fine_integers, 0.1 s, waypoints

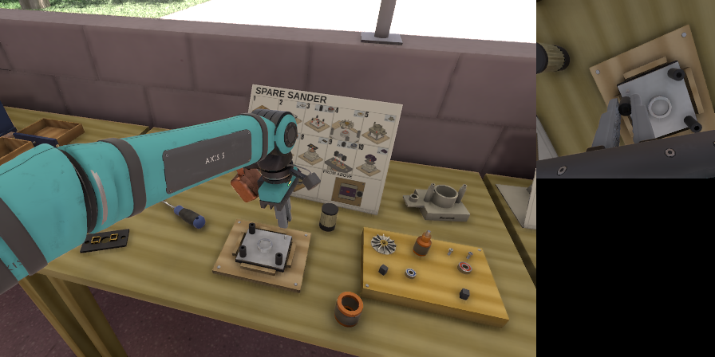R 629 -145 925, 0 -17 -99, -100 0 0, 14. Camera 138 -316 1434, 73 32 -60, 41 -91 1
62901,-14504,92473,21323,-21321,1869,1439

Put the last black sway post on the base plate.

62882,-15024,90586,21247,-21342,1885,0
